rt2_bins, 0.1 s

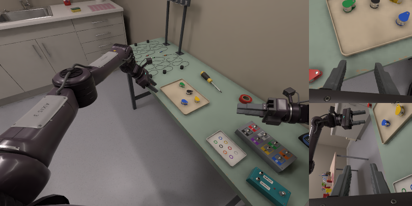R 549 -214 169, 17 94 -31, 29 -35 -89, 32. L 726 166 52, 25 -59 -77, -93 -37 -1, 48. Camera 134 18 571, 66 17 -73, 24 -97 0

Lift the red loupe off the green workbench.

0 128 128 128 128 128 128 182 133 132 128 127 127 136 143
